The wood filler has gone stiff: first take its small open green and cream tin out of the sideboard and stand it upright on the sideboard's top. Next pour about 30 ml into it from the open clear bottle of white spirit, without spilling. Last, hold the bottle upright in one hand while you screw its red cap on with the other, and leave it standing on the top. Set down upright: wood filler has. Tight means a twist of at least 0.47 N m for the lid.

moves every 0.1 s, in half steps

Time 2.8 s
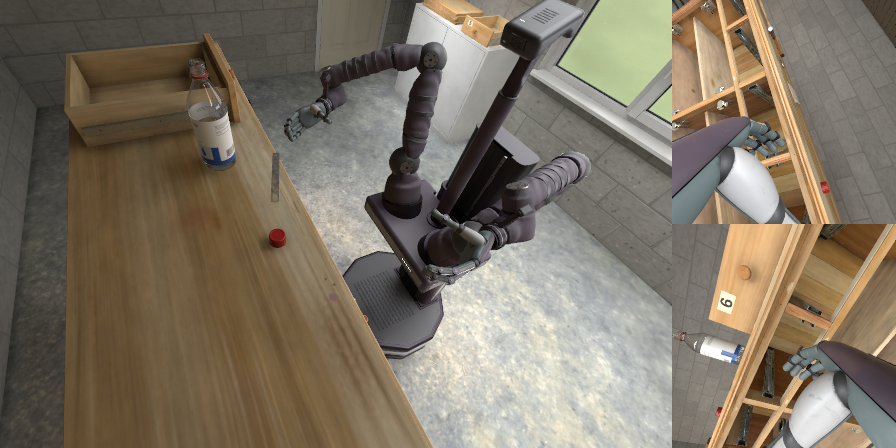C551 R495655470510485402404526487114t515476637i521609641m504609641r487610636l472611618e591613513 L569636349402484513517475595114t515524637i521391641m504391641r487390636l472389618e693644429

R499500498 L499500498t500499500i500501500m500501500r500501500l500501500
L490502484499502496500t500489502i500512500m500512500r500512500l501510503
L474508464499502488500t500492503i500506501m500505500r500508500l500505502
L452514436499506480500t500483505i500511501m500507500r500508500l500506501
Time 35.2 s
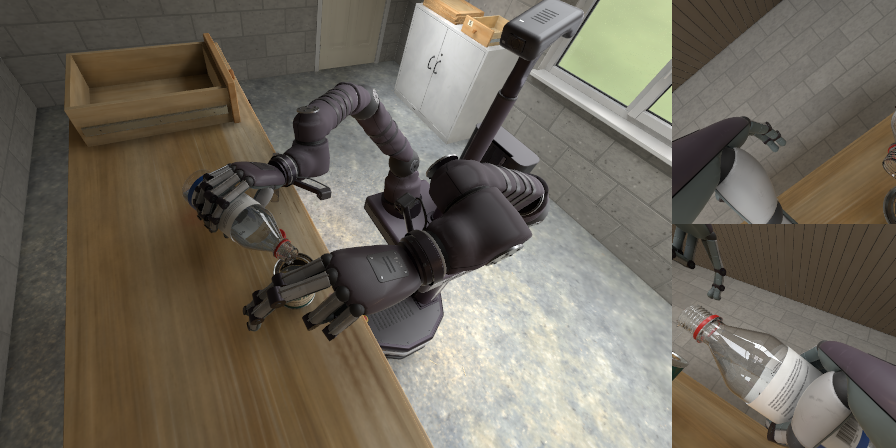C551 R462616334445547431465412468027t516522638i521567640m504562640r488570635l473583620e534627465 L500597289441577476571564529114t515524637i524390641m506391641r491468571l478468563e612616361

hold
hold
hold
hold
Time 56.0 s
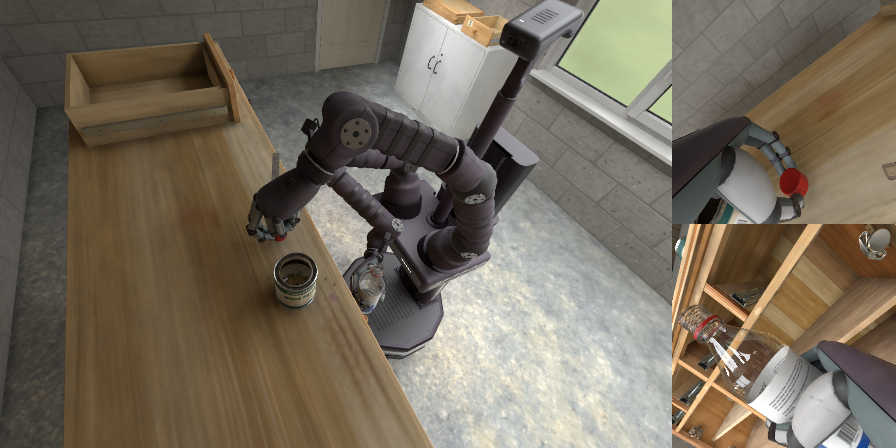C551 R552718349529502404404500471026t515523637i521567639m504562639r487569635l472583620e505670460 L486626343494600497587507550027t515481640i524438641m506439641r491466561l478466555e591618378

L576472515504496499500r500499497l500499497
L611486520506494498500
L630494521506492498500r500499498l499499498
L635500524504490499500
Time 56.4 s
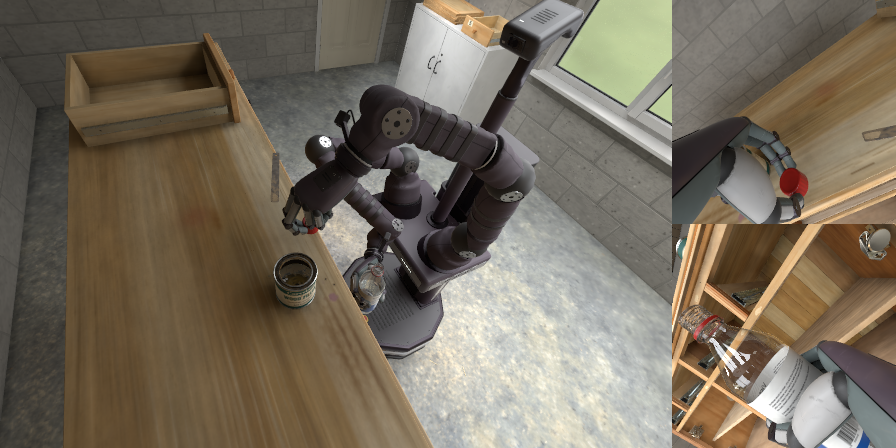C551 R552718349529502404404500471026t515523637i521567639m504562639r487569635l472583620e505670460 L504623347494600500585505553027t515481640i524438641m506439641r491465559l477465552e608612376

L632504529501488498500r500498499
L619508535498478499500
L601516537492468500500
Rt503523495r501496499 L574524530492460500500
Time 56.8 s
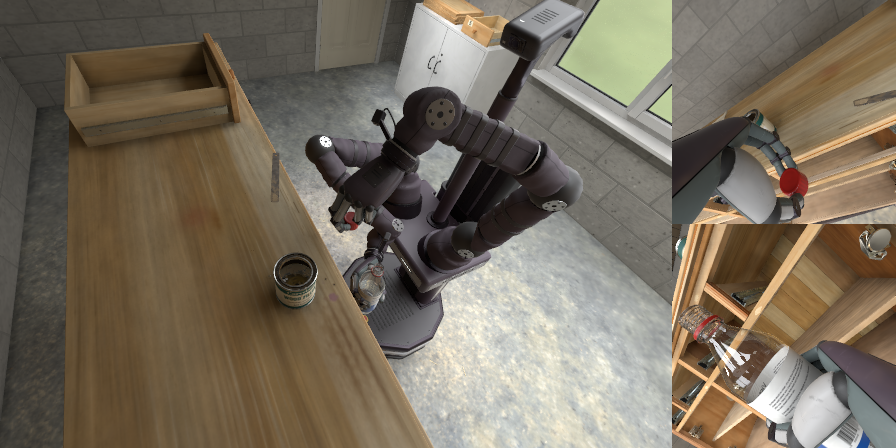C551 R552718349529502404404500471026t515523637i521567639m504562639r487569635l472583620e505670460 L523625352494600497576506564027t515481640i524438641m506439641r491463558l477464552e631611371

L551532522496454499500
L536538511498452499500
L530540511499452498500
L531540508499452498500
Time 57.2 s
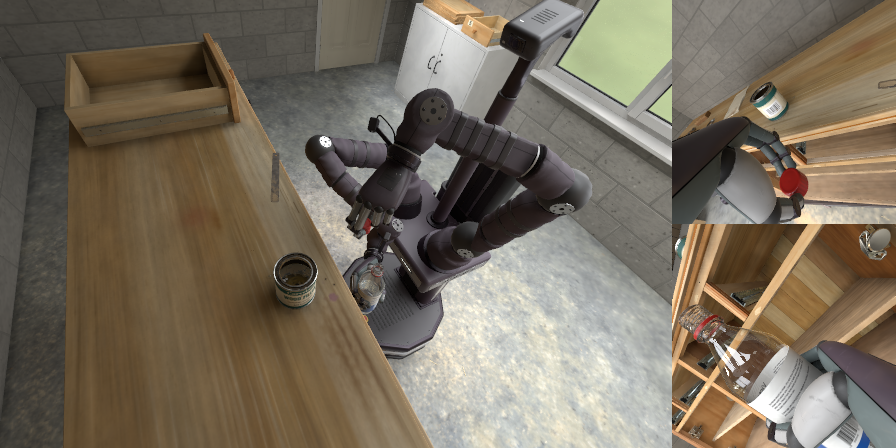C551 R552718349529502404404500471026t515523637i521567639m504562639r488569635l472583620e505670460 L530632354496600494556507583027t515481640i524438641m506439641r491463558l477464552e636612369

L531540508499452498500
L531540508500452500500
L531540508500452500500
L531540508500452500500
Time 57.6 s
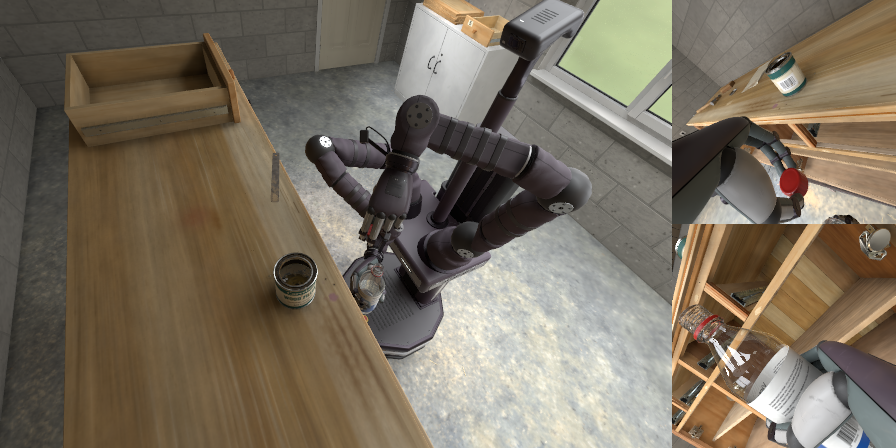C551 R552718349529502404404500471026t515523637i521567639m504562639r488569635l472583620e505670460 L535639355497600494530507595027t515481640i524438641m506439641r491463558l477464552e636612369

L531540506499452498500
L531540506499452498500
L531540506499452498500
L531540508499452498500
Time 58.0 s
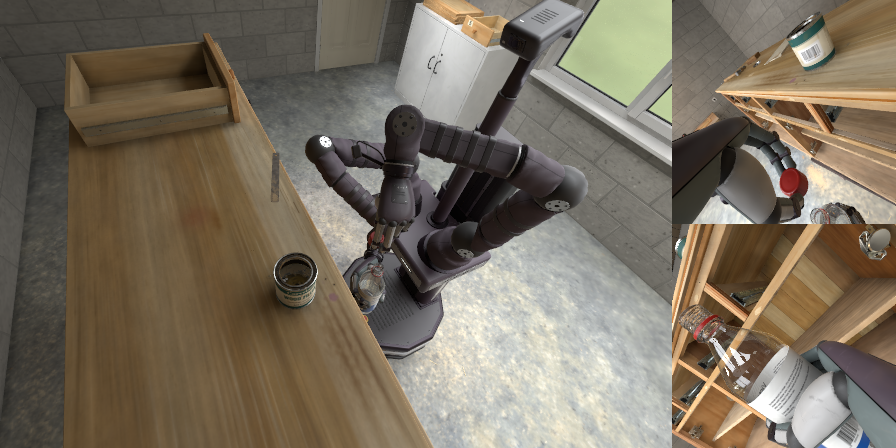C551 R552718349529502404404500471026t515523637i521567639m504562639r488569635l472583620e505670460 L540646355500600493501507600027t515481640i524438641m506439641r491463558l477464552e634611370

L531540508500452500500
L531540508500452500500
L531540506500452500500
L527542507499452498500
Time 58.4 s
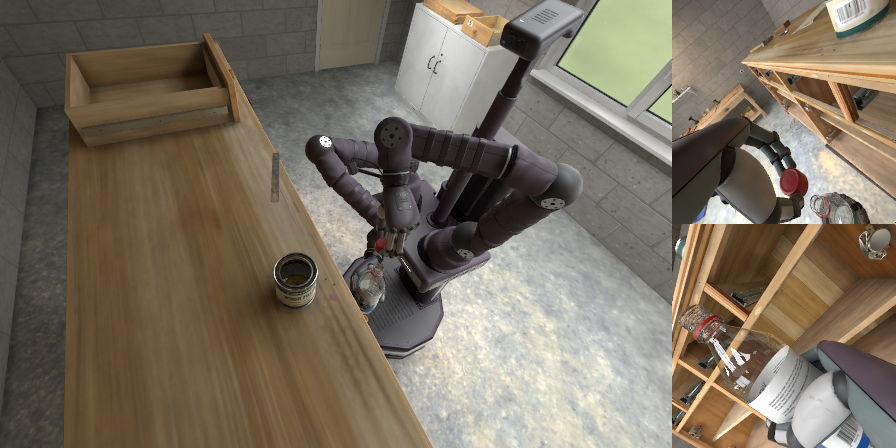C551 R552718349529502404404500471026t515523637i521567639m504562639r488569635l472583620e505670460 L545654356501600494473507596027t515481640i524438641m506439641r491463558l477464552e631611371

L524546506499452498500
L518548506499452498500
L516552504500452500500
L509556504500452500500
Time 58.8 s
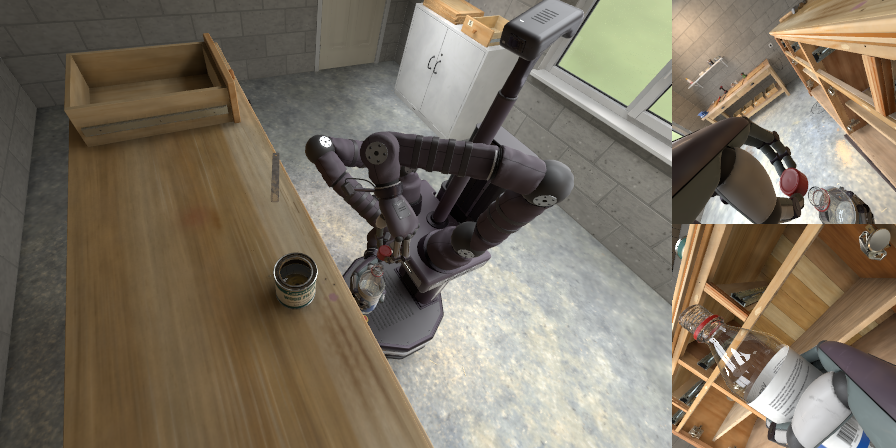C551 R552718349529502404404500471026t515523637i521567639m504562639r488569635l472583620e505670460 L548663357503600494446507584027t515481640i524438641m506439641r491463558l477464552e627610373

L505556503500454500500
L503552503499460498500
L502542501500466500500
L502526501500478500500
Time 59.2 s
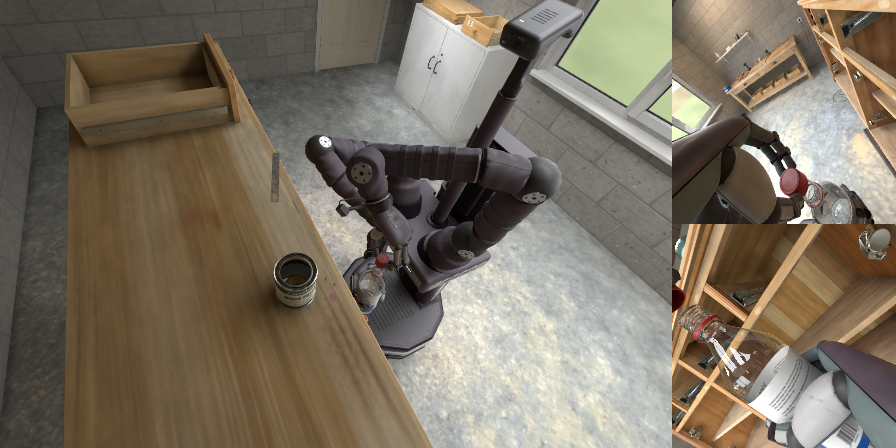C551 R552718349529502404404500471026t515523637i521567639m504562639r488569635l472583620e505670460 L549671357505600495428507569027t515481640i524438641m506439641r491463558l477464552e621610374

hold
hold
hold
L501504502
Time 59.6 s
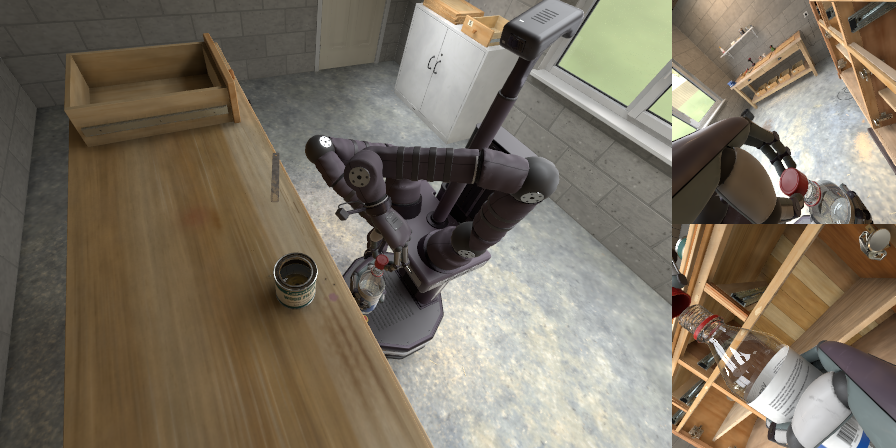C551 R552718349529502404404500471026t515523637i521567639m504562639r488569635l472583620e505670460 L549672357505600495426507567027t515481640i524438641m506439641r491463558l477464552e620610375

L499512502502500501500
L499516502t502486497i498508497m500507497
L501514502
L502512501
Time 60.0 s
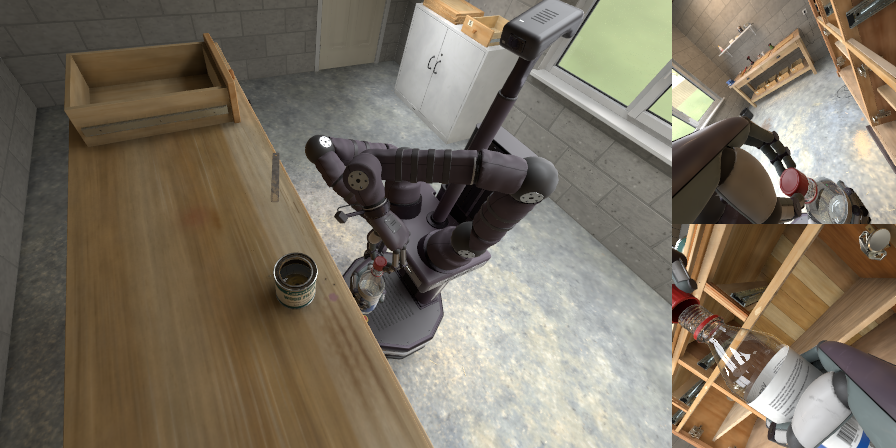C551 R552718349529502404404500471026t515523637i521567639m504562639r488569635l472583620e505670460 L548675357505600496426506567027t516481640i524438641m507440640r491463558l477464552e619610375

L502512501
L502514501
L502516501
L502516501
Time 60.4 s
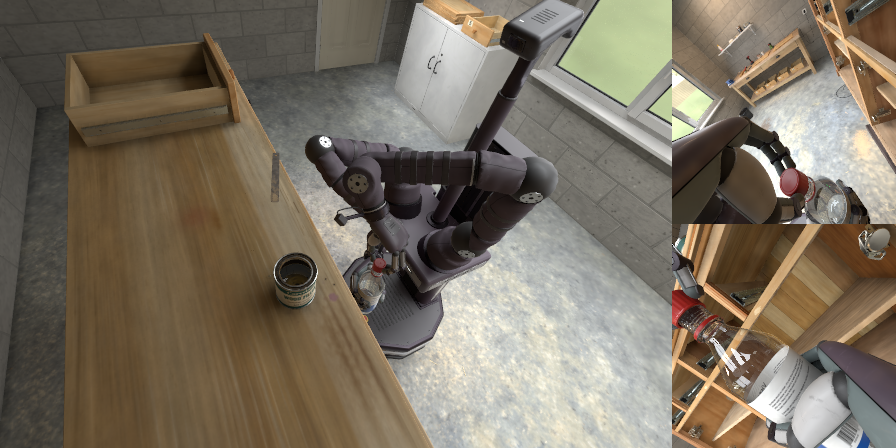C551 R552718349529502404404500471026t515523637i521567639m504562639r488569635l472583620e505670460 L548678357505600496426506567027t516481640i524439640m507440640r491463558l477464552e619610375

L502518501e494498510
L501514502e496498509
L501510502
hold
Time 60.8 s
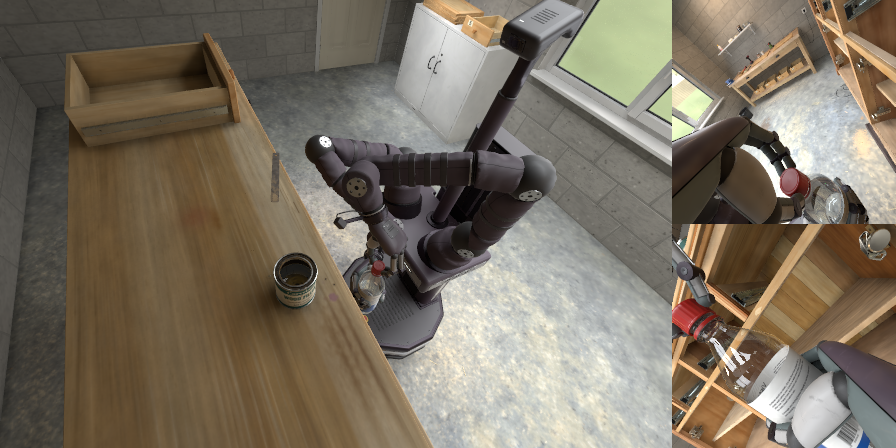C551 R552718349529502404404500471026t515523637i521567639m504562639r488569635l472583620e505670460 L548680357505600496426506567027t516481640i524438640m507440640r491463558l477464552e618610376

hold
hold
R502496501500494500500 L502500501500520500500t500482496i499509497m499507497r500501500l500500501
R503496503500488500500 L502500501498540501500t501472492i498514495m499512494r500501501
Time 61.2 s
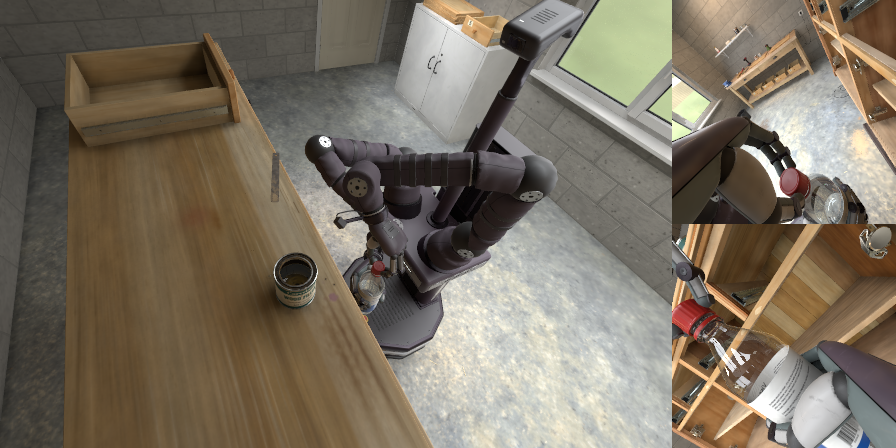C551 R552718349530502405405500470026t515523637i521567639m504562639r488569635l472583620e505670460 L548680357504600496430506571027t516481640i524439640m506440640r491464558l477464552e619610376

R503496503501480502500 L502500501498566501500t501468490i497516494m499514493
R503496505501476502500 L502500501498582501500t501468490i497517494r499500500
R502496506502472501500 L502500501500592500500r500499499
R502498508502470501500 L502500501500594500500m500515494l500500499
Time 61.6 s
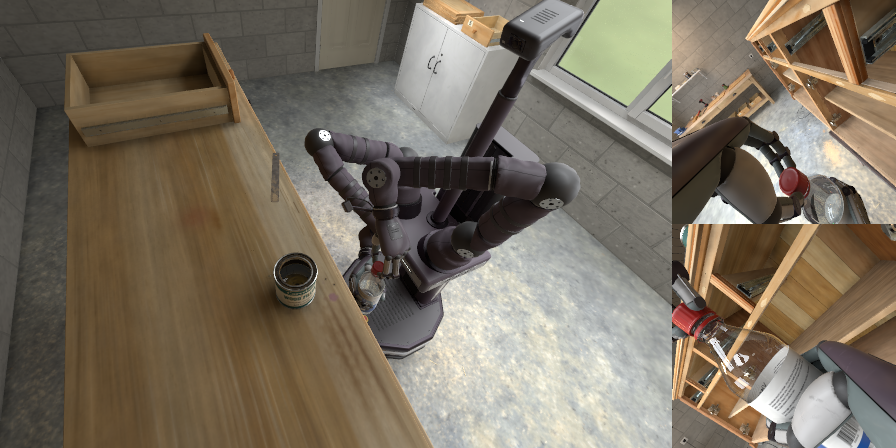C551 R553718350544502410410500456026t515523637i521567639m504562639r488568635l472583620e504668466 L548680357502600494471506595026t516480639i524438641m505440640r491463558l477464552e630611371

R502496506502470501500 L502500501500594500500
R504498507501470502500 L502500499498594501500
R502496506501470502500 L502500499498596501500
R502498506501470502500 L502500499498596501500
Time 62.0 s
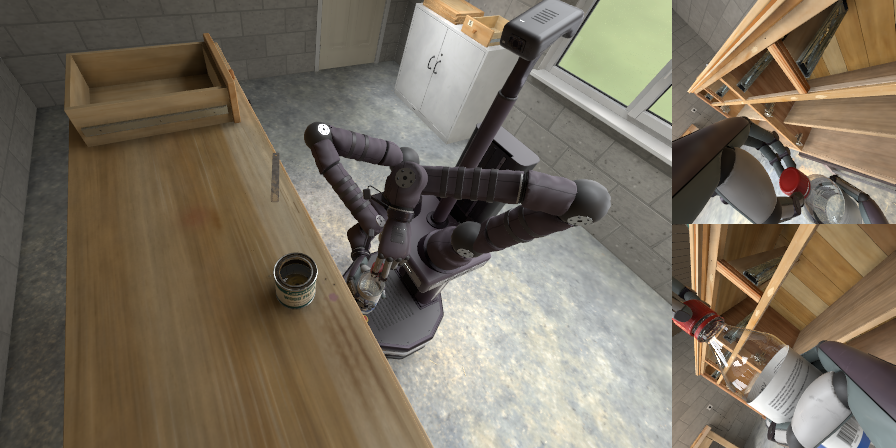C551 R554718351559502419419500441026t516523637i521567639m504562639r488568635l472583620e504668474 L548680357499600494527506596026t516480639i524438641m505440640r491463558l477464552e646615364

R502496508501470502500 L502500501498596501500e592548451
R502496508501472502500 L501502502500594500500
R502496508501472502500 L501502502500596500500
R503496505501470502500 L500502500501596502500t500469491m500515493e567560449
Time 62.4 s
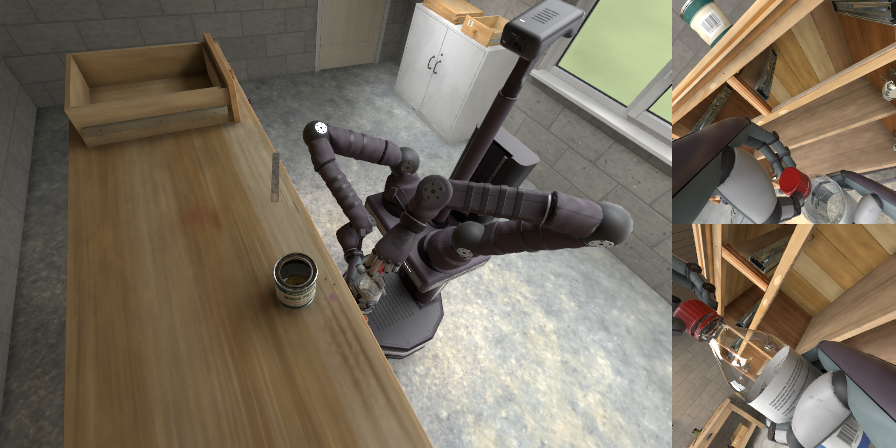C551 R555718353572502431431501428026t516523637i521567639m504562639r488568635l472583620e502671480 L547681357496600495575506566026t516480639i524438641m505440640r491463558l477464552e661623356

R502496506501470502500 L500500500501596502500
R502496506501470502500 L501500502501594502500e537564438
R502496508501472502500 L501500502500594500500
R502498508501472502500 L501500502501594502500e501570419
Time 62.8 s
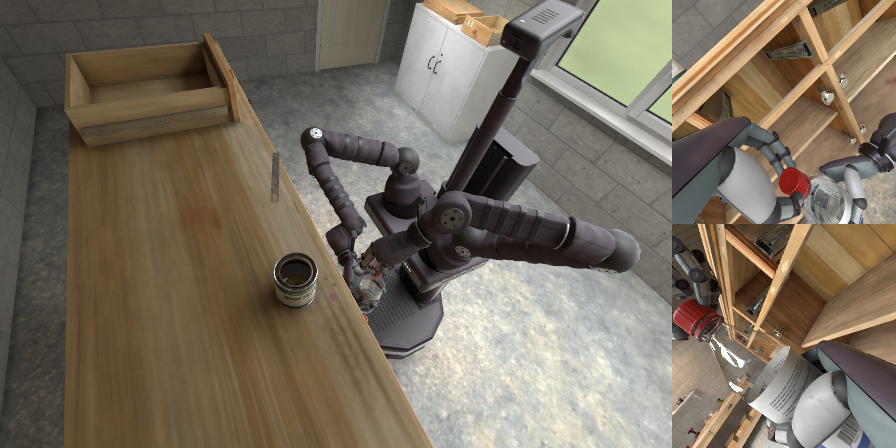C551 R556718354584502445445501416026t515523637i521567639m504562639r488568635l472583620e500682487 L547681357494600498598506516026t515480639i524439641m505440640r491463558l477464552e669633347

R502498506501474502500 L501500502501588502500
R502498506501474502500 L501502502501582502500e472568417
R497498505501476504500t504523495m500496499r499496499l502497500e529718525 L501500502500580500500
R495496505501476504500e547712504 L499500504500586500500e438574413
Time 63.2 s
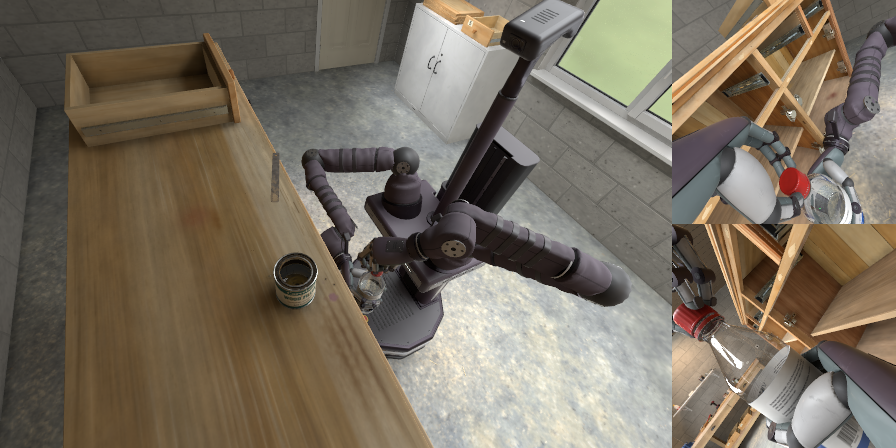C551 R557718355591502459459501409026t515523637i521566639m504562640r487568636l473583620e500712493 L547681357493600502594507467026t515480639i524439641m505440640r491463558l477464552e665645332

R493496506499474504500e549662481 L499500504500592500500
R498498507501472502500e538606465 L501500504500596500500e406578418
R500498508501470502500e520554459 L501500504500596500500
R502496508501468502500l500498500e505518457 L501500504498596501500
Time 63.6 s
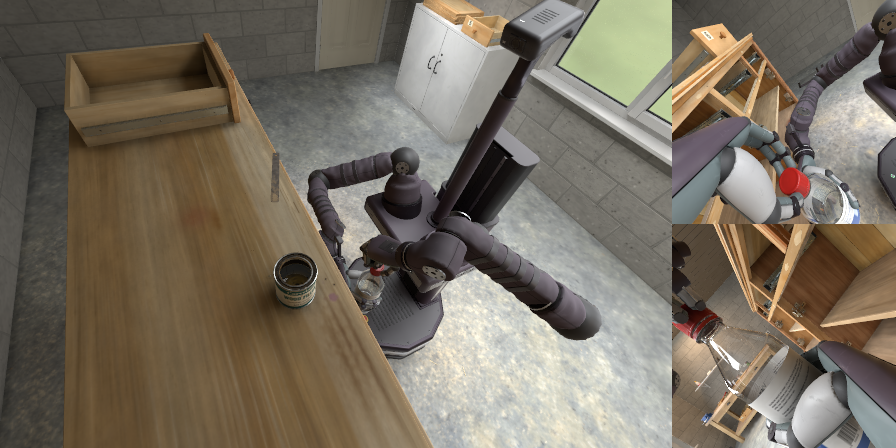C551 R556718357596503473473501404026t515523637i521566639m504562640r487568636l473583620e508735489 L547681357495600505562507422026t516480639i524439641m505440640r491463558l477464552e651658318

R502496508500468500500e494494456 L501500504498596501500
R502494508500468500500e490482455 L502498506498596501500t498468490
R502494508500470500500e488476456 L502500506499590498500t493468490m501512494
R502494506501472502500e489478459 L502500506499580498500e403514495
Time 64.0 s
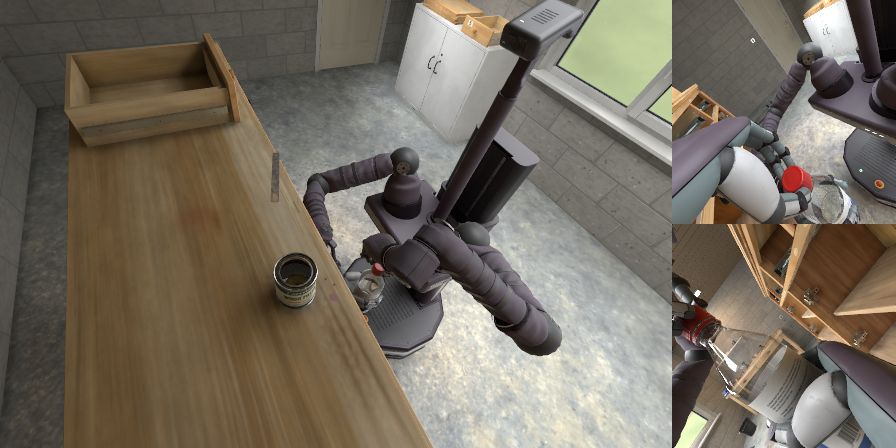C551 R556718358599502490490500401025t515523637i521567639m504560639r487567635l473583620e507734483 L547681358498600507513507401024t527480639i523438641m505445639r491463558l477464552e631667312

R501496504501478502500e493482467 L501500504499560498500t485468490i498518493m501509495e435492505
L503498503500536500500
Rr500497499l500497500 Lt484469490i498520492m500506497
Lt499476492i497523492m500506498
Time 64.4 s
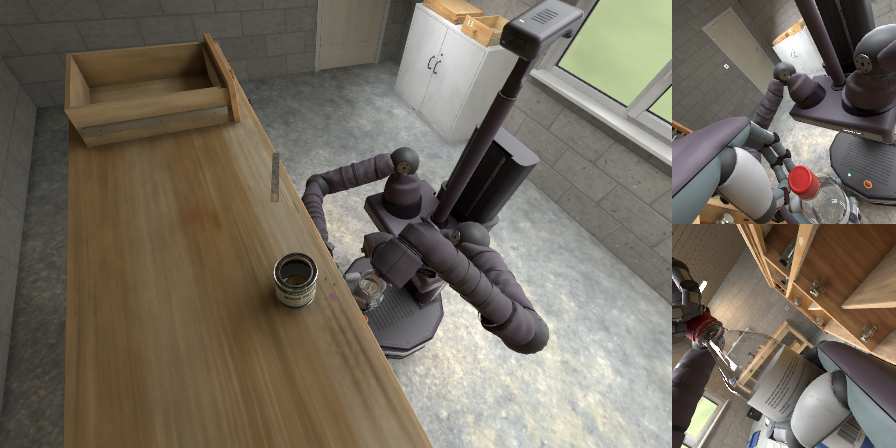C551 R556718359600503497497501400024t518524637i520568639m504559639r487565635l473580620e506732479 L547681358499600507492507401000t507460634i523447638m506449636r491463558l477464552e623666312

Lt510484495i498515495m500508498
R501496504t499521495m501499499r500498500l500497500 Li498511497m500510498
Lm499510497
L502488499t505495499i499502499m499502499r500502502l501501502e502486506
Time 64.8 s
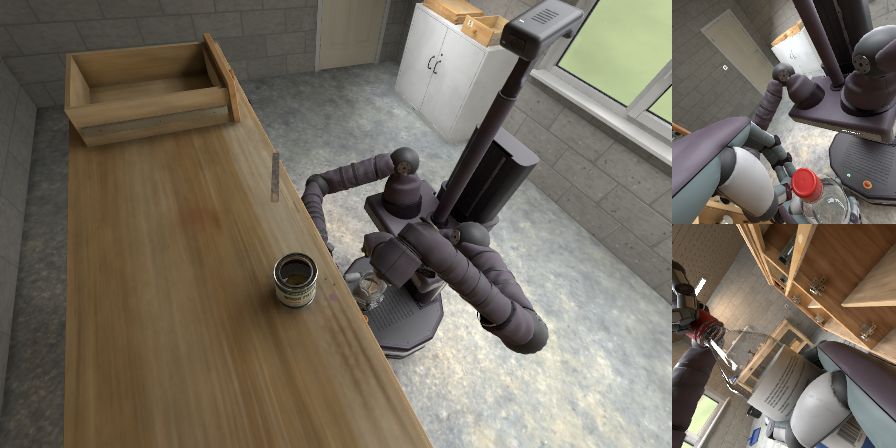C551 R556718359600503498498502400024t518525637i520568639m505559639r487564635l472579620e506731478 L547681358499600507491507401000t512459635i522451638m506450638r491463558l477464552e623666312

L502478499t504517504i501486502m500486502r500502506l501502505e505472511
L502466499498494501500t502533504i502479502m500479502r500504509l501504508e513454517
Rt499521495r500498500 L502462501498486499500t502535503i501475502m500475502r500501507l500502506e519454518
L502470501500474500500t502530500i500483501m500483501r500501506l500501506e531462515
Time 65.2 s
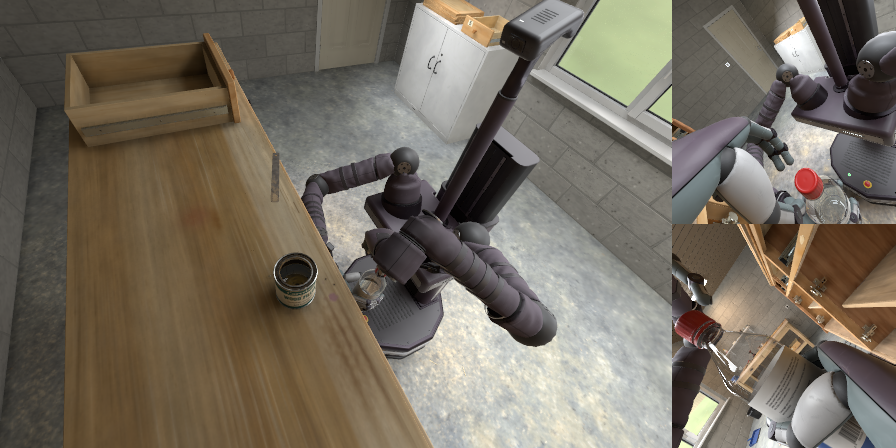C551 R556718359600503498498501400024t516525637i520567639m505559639r487564635l472580620e506731478 L548676358499600506496506400051t515491639i524426641m506425640r491467567l478468560e625660314

Rr500498499 L503480503500464500500t501511500i500491500r500501504e540474512
Rm499500500 L503488503500458500500t500501500
R501498502498500501500 L503490503500454500500
L503492503500454500500t500497500
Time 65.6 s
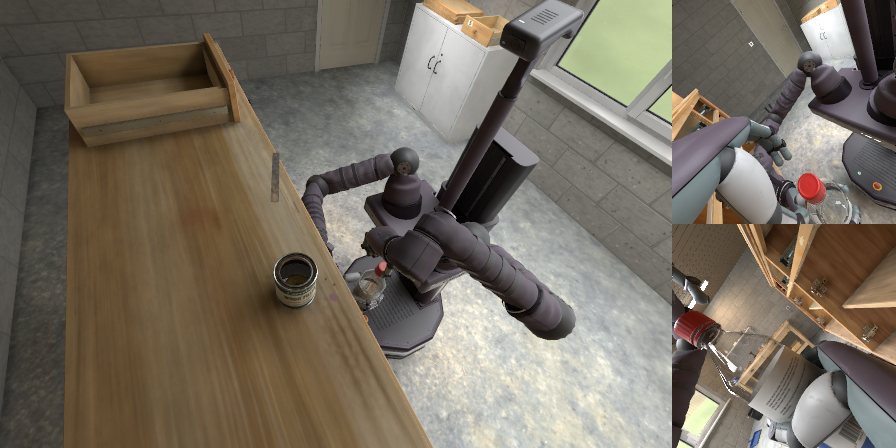C551 R556718359600502498498501400024t515524637i520567639m504560639r487564635l472580620e506732478 L548674358498600506520507402061t515496639i524421640m506420641r491468570l478468563e633655317

L503494503500454500500
L503494505500454500500
L503492505500454500500
L503492503500454500500
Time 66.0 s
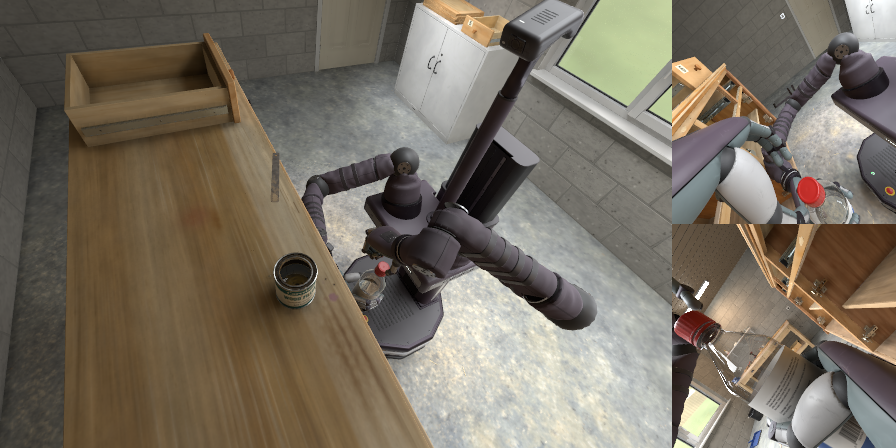C551 R556718359600502498498500400024t515524637i520567639m504560639r487564635l472580620e506733478 L548673358497600506546507412060t515495639i524421640m506420641r491468570l478468563e643651321

L503492503500454500500
L503494503500454500500e551478528
L503494503501454502500
L503494505501460502500
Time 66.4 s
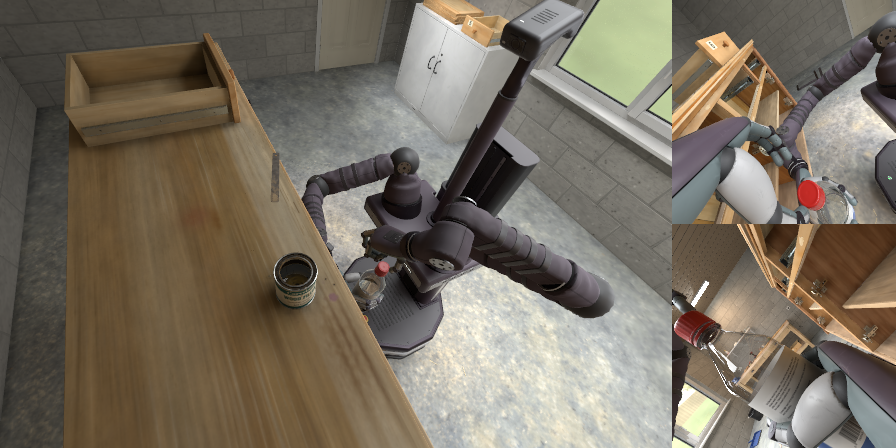C551 R556718359600502498498500400024t515525637i520567639m504560639r487564635l472580620e506733478 L548672358495600505569507428060t515495639i524421640m506420641r491468570l478468563e653646326

L503494505500468500500
L503496503500478500500
hold
hold
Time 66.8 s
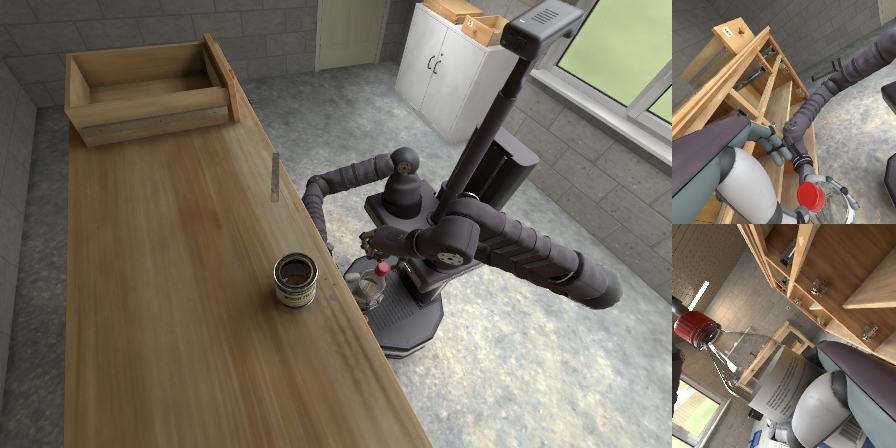C551 R556718359600502498498500400024t515525637i520567639m504560639r487564635l472580620e506733478 L548672358495600505577507437060t515495639i524421640m506420641r491468570l478468563e657644330

L501498504500500500500
hold
hold
hold
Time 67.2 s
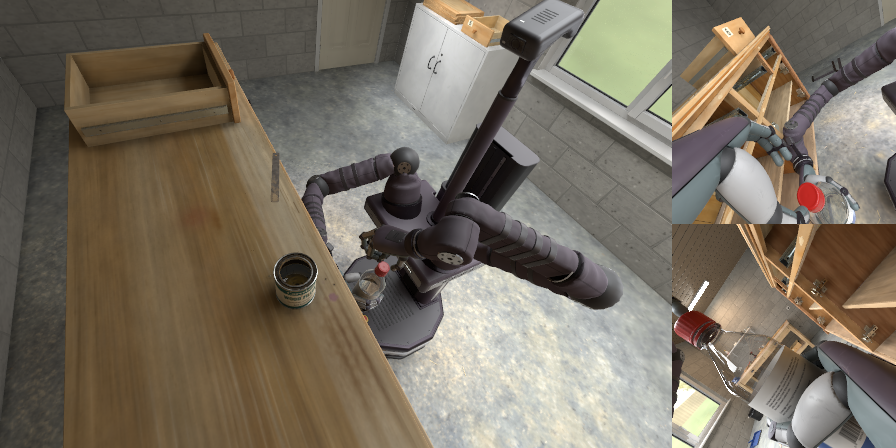C551 R556718359600502498498500400024t515525637i520567639m504560639r487564635l472580620e506733478 L548672358495600505577507437060t515495639i524421640m506420641r491468570l478468563e657644330

R502496501500506500500e495490512
R504496501498512499500e493486520
R504496501497520497500e490478534
R504496499497524495500
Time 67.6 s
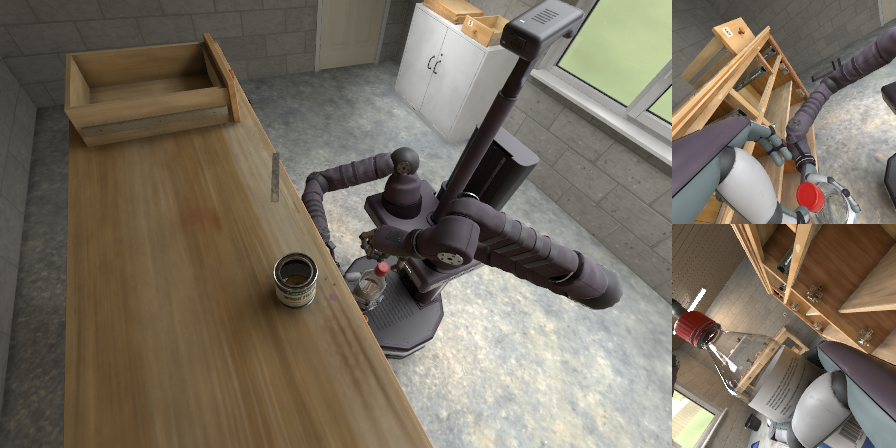C551 R556718358599500490490499401024t515525637i520567639m504560639r487564635l472580620e506731481 L548672358495600505577507437060t515495639i524421640m506420641r491468570l478468563e657644330

R506496498498526492500
R508496498498528492500
R508496498496528493500t502521496m500500501l500497500
R508494498496528493500
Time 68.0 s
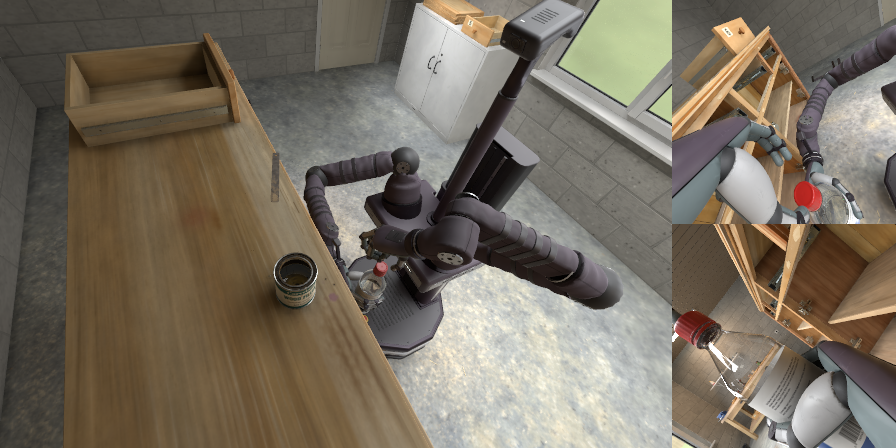C551 R557717356596495474474499403024t515524637i520567639m504560639r487564635l472580620e505729488 L548672358495600505577507437060t515495639i524421640m506420641r491468570l478468563e657643330

R507496496496528493500
R507496496498528492500i500480495m500497498r500499500
R507496496498524492500
R506496498498520494500
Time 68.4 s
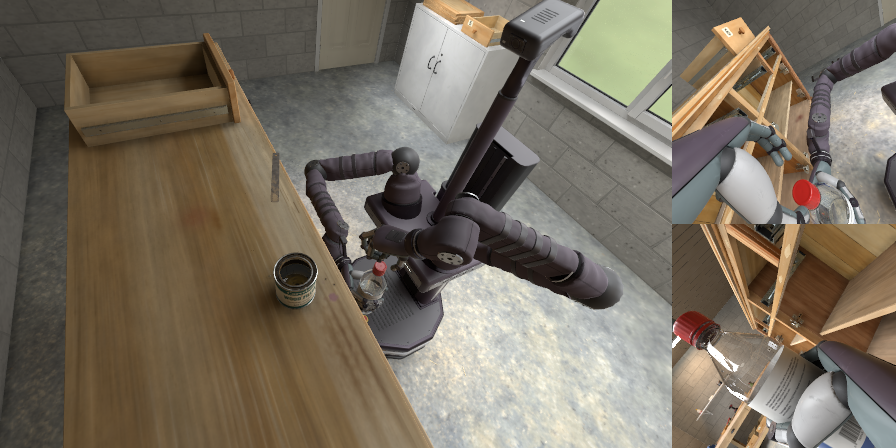C551 R558717355591490459459499409024t515524637i521567639m504559638r487564635l472580620e504725492 L548672358495600505577507437060t515495639i524421640m506420641r491468570l478468563e657643330

hold
hold
R502496501500502500500
hold
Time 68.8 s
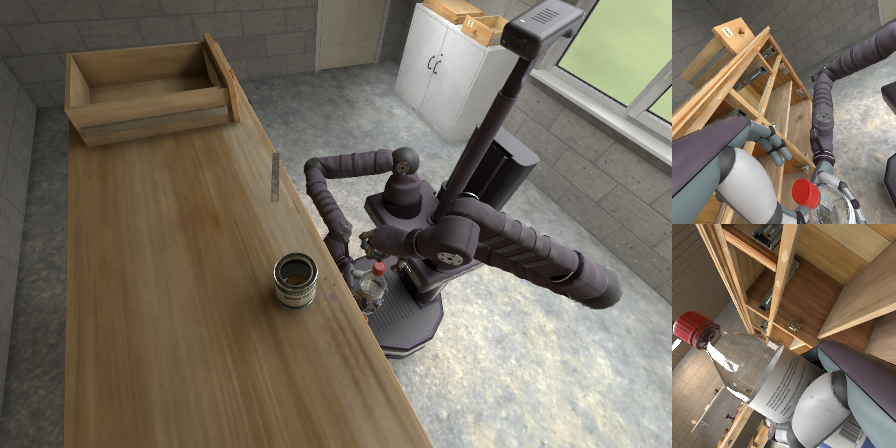C551 R558716354589488456456499410024t515524637i521566639m504559638r487564635l472580620e503722493 L548672358495600505577507437060t515495639i524421640m506420641r491468570l478468563e657643330

Ri499481495m500499500
hold
L502504499t500496500i500505500m500505500
L505516497
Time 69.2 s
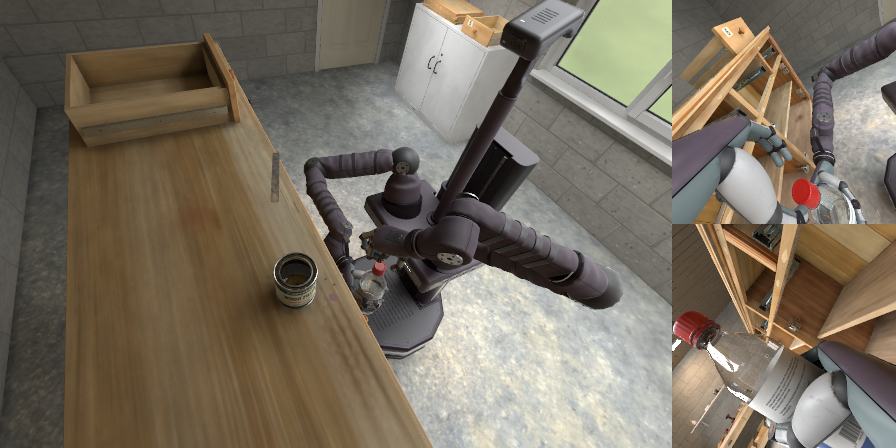C551 R558716354589488456455499410024t515524637i521567639m504559639r487564635l472580620e503722493 L548672358495600505577507437055t515493639i524424640m506423641r491468570l478468563e657643330

L505528495
L503532497t500498500r500500499l500500499
L502530501r500499500l500501500
L501526504i500502500m500502499r500500499l500500499
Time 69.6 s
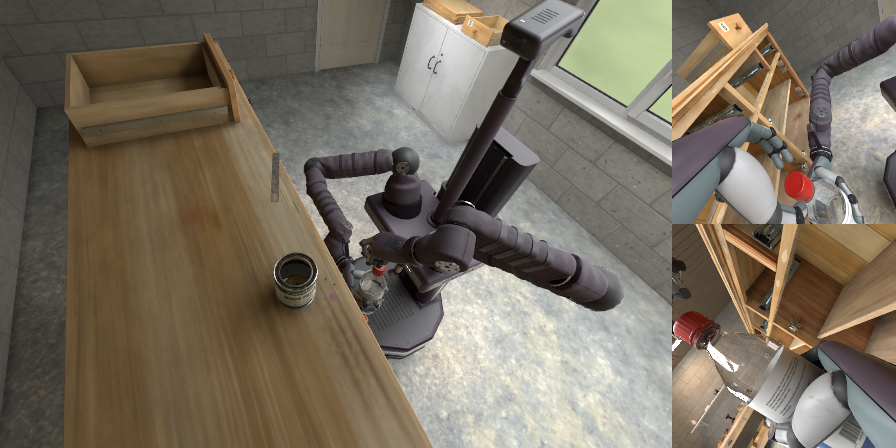C551 R558716354589488456455499410024t515524637i521567639m504559639r487564635l472580620e503722493 L549678357495600505577507437050t516490639i524426640m506425641r491468570l478469563e659645329

L503520503i500499500m501500500r500500501l500500501
Lt499501500i500499500m500499500
hold
hold
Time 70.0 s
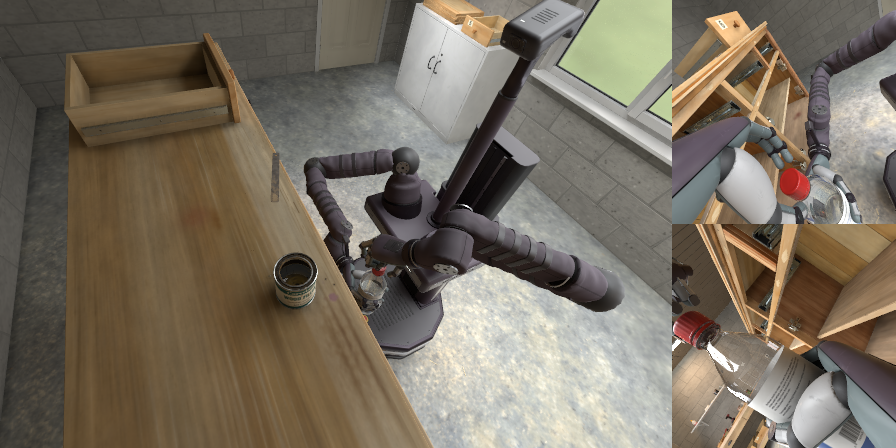C551 R558716354589488456455499410024t515524637i521567639m504559639r487564635l472580620e503722493 L549680357495600505577507437051t515491639i524425640m506425640r491468571l478468563e659645329

L501498502l500500499
hold
Lt500496500i500505500m500505500
hold
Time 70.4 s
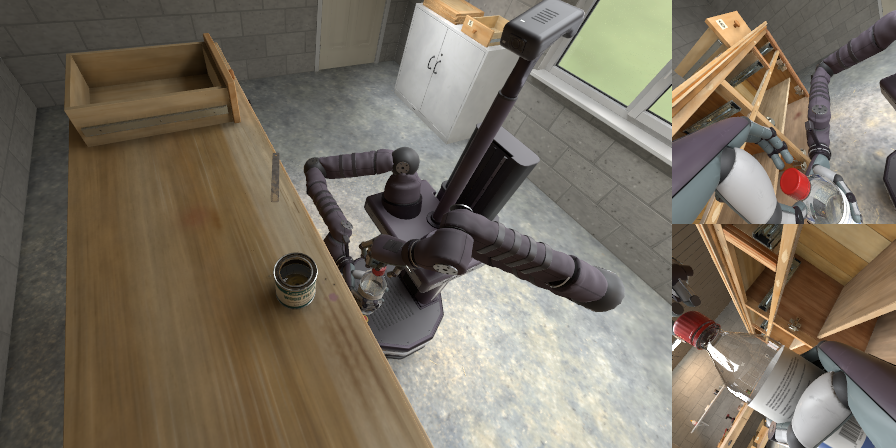C551 R558716354589488456455499410024t515524637i521567639m504559639r487564635l472580620e503722493 L549680357495600505577507437046t515489639i524428641m506428640r491468571l478468562e659645329

Li500505500m500505500
Lt500498500i500505500m500505500
Li500505500m500505500
Lt500497500i500505500m500505500
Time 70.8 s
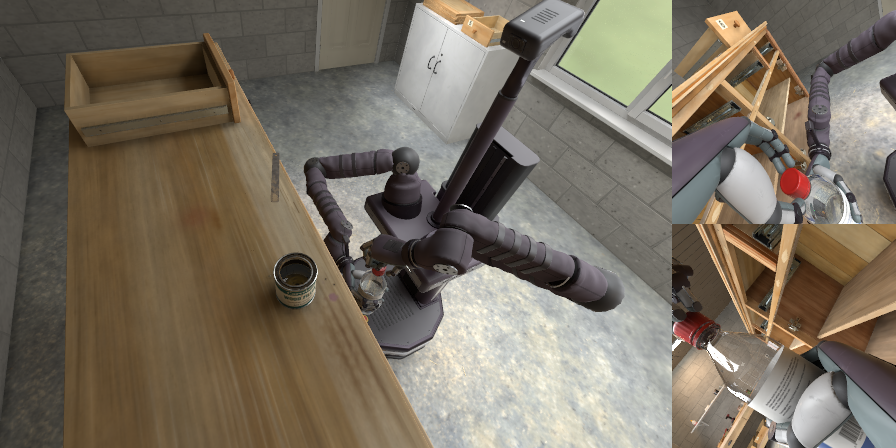C551 R558716354589488456455499410024t515524637i521567639m504559639r487564635l472580620e503722493 L549680357495600505577507437037t515486639i524435640m506434640r491468571l478468562e659645329

Lt500496500i500505500m500505500
Rt503522495m500500499l499497500 Lt500495500i500505500m500505500
Lt500496500i499500500m500505500
Lt500498500i500501500m500501500r500500499
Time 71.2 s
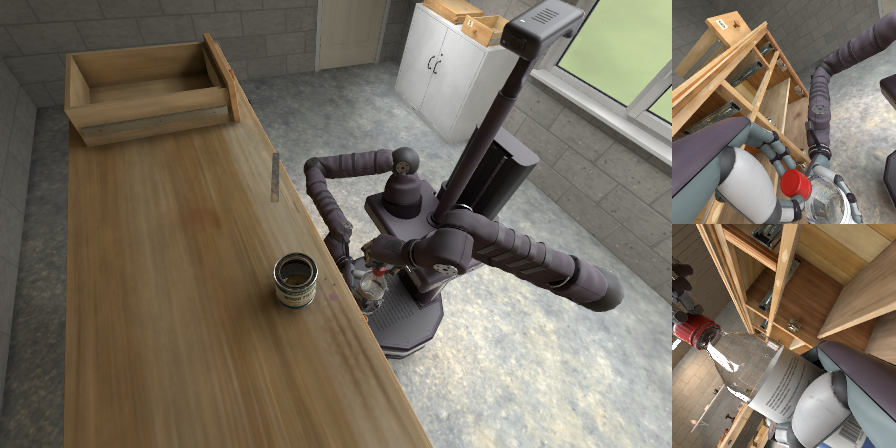C551 R558716354589488456456499410024t515524637i521567639m504559638r487564635l472580620e503722493 L549680357495600505577507437031t515483640i523437641m506439641r491468571l478468562e659645329

Lt501493499i499504499m500502499r500500498l500500499
Lt501491498i499506498m500504497r500500496l500500497
Lt501493499i499504498m500504498r500500496
Lt501492499i500505498r500500496l500499497
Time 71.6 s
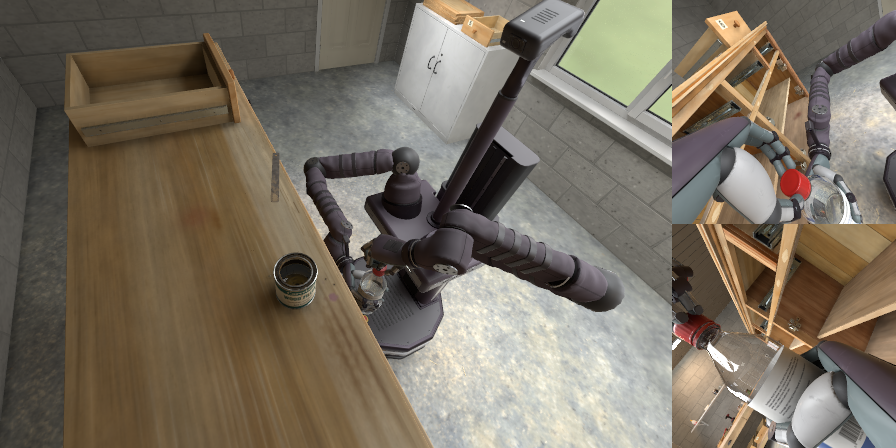C551 R558716354589488456456499410024t515524637i521567639m504559638r487564635l472580620e503722493 L549680357495600505577507437029t515482639i523438640m506439640r491468566l478468560e659645329

Lr500499496l500499497
Ll500499497
Rm500500501l501497500 Lr500499497l500499497
Lr500499497l500499497
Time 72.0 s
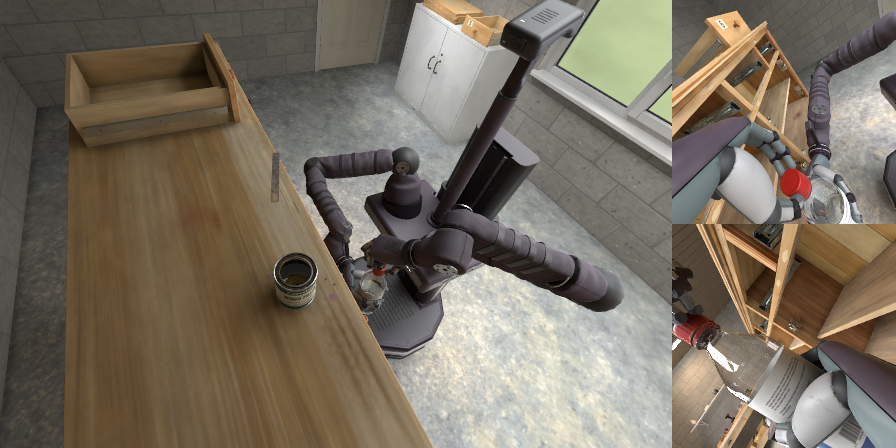C551 R558716354589488456456499410024t515524637i521567639m504559639r487564635l472580620e503722493 L549680357495600505577507437029t515482639i524438640m506439640r491466562l478467555e659645329

hold
R501496502500496500500m500497498 L501498504500512500500t501486497i498507498m500506497r500499498l500499498e486514485
R501496504500488500500 L501498504500532500500t501480496i498510497m500510496r500498498
R499498504500482500500 L501500504500550500500t501479495i498511496l499499499
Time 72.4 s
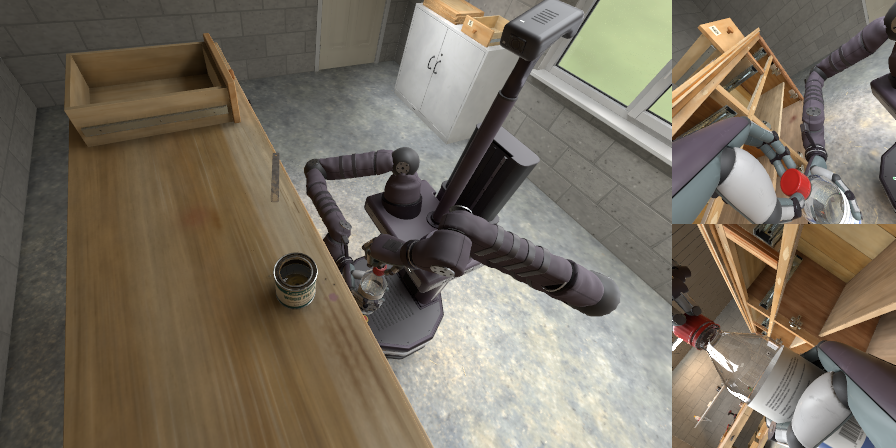C551 R558716355591488459459499409024t515524637i521566639m504558638r487564635l472580620e503724492 L549680357495600505570507429027t517481639i524438640m506440640r491464559l478466553e657647327

R499498504500478500500i499480495m500499500 L501500502500560500500t501477495i498513496m499511496r500499499l499499499
R500498506500480500500 L501498504500554500500t498474493i498515495m499512495e435532459
L501498504t495471492i498517494m500512495
Lt492471491i498518493r500500499
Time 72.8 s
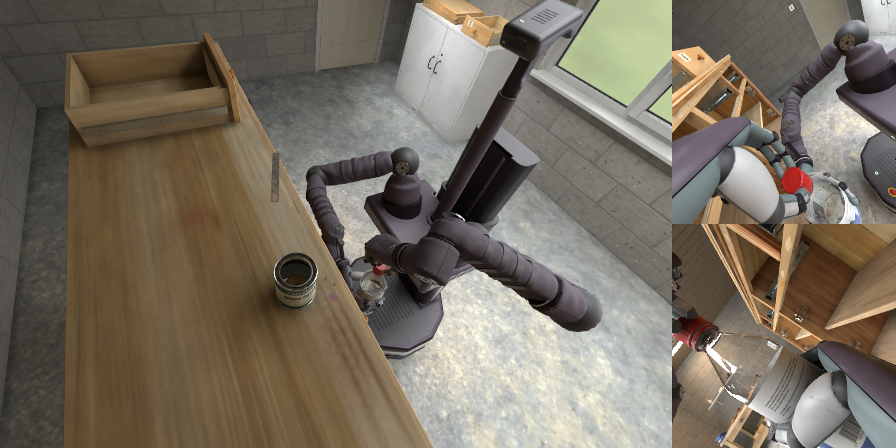C551 R558717355594489467467499406024t515524637i521566639m504559639r487564635l472580620e506730490 L548680357497600506549507413025t524479639i524438641m505442639r491464558l477465552e648652321

Lt489471491
hold
Lt487471491
R501496502500496500500 L503498503499506498500
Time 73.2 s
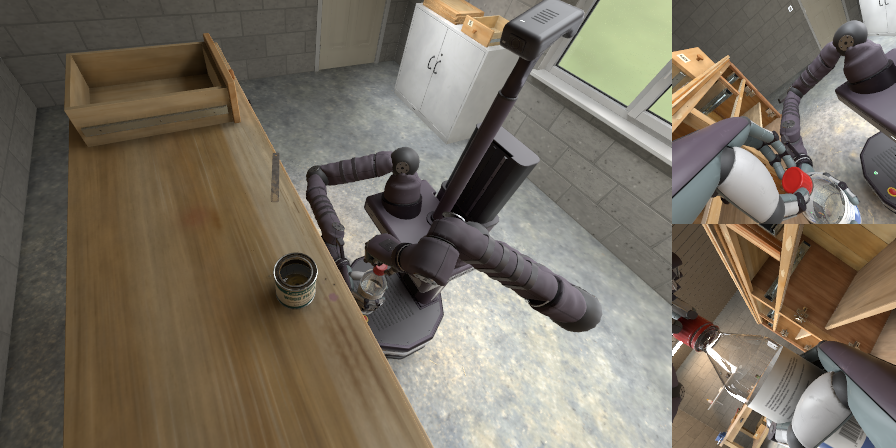C551 R558717356594489467467499406024t515524637i521566639m504559639r487564635l472580620e506730490 L548680357497600506549507413025t524479639i524438641m505442639r491464557l477465552e647652320

R501496504500488500500 L503498503499522498500t486471491
R501496504500480500500 L503498503502538499500
R499498504499480498500 L501498504502536499500t484471491
hold
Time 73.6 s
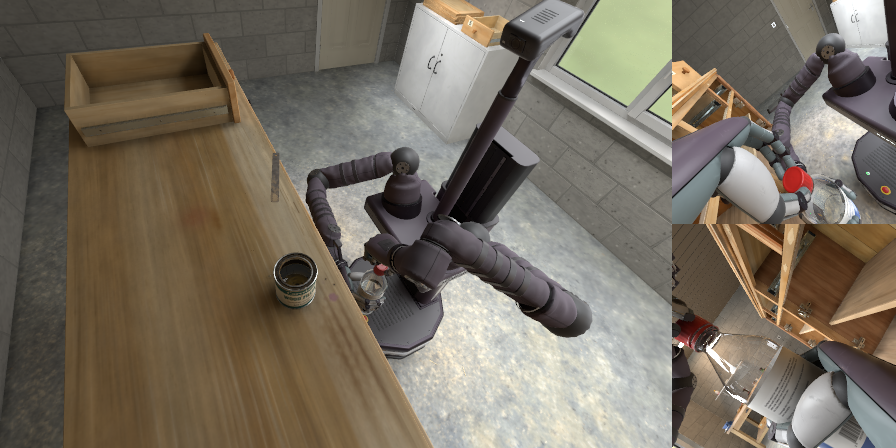C551 R558717356596489474474499404024t515524637i521566639m504559639r487564635l472580620e507733488 L548680357498600507535508407024t526479639i524438641m505443639r491464557l477465552e643655318

Lt480471491i498518494
hold
hold
hold
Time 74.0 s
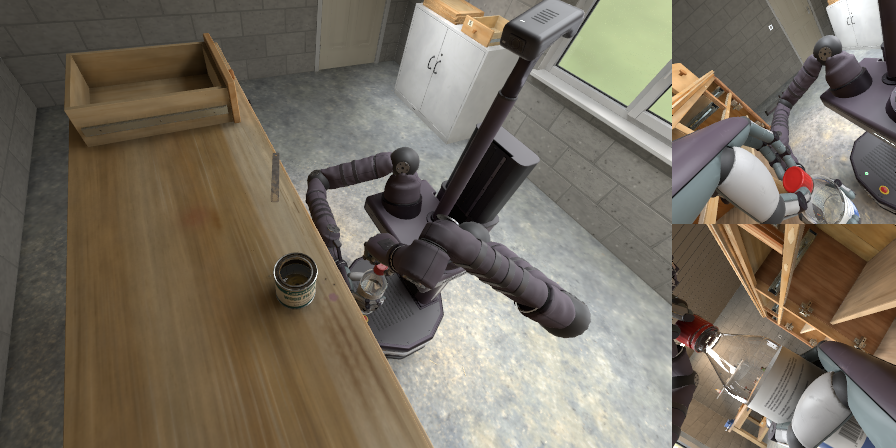C551 R558716356596489474474498403024t515524637i521566639m504558639r487564635l472580620e507734488 L548680357498600507534508406024t526479639i524438641m505443639r491464557l477465552e642655318

Lt494486497i499509497m501505498
Lt501500500i499500500m500501500
Lt499502500i500498500m500498500
Lt498504500i500496500m500495500
